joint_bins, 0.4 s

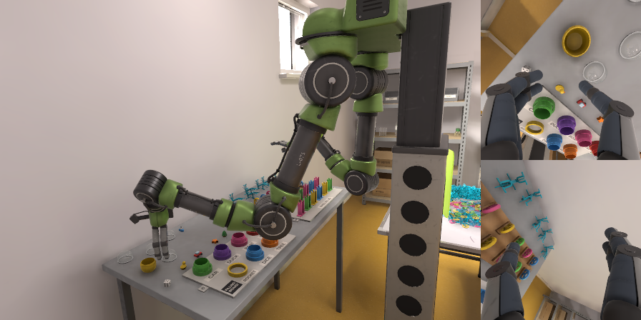R joints 17 -5 138 0 -109 0, 516 -354 224, 86 -27 -43, 42 -12 90, 126, tips 0 -75 146, 12 74 147, -12 74 147. L joints 31 17 96 40 -100 114, 535 413 80, -1 0 -100, 69 -73 -1, 56, tips 0 37 145, 12 -36 147, -12 -36 147. Torso joints 593. Base. Camera -166 953 532, 57 -80 -21, -82 -57 -6

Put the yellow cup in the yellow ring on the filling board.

128 128 128 128 128 128 255 128 128 128 128 128 128 128 128 128 127 149 86 128 145 113 115 128 128 128 128 128 128 128 128 128 128 128 128 128
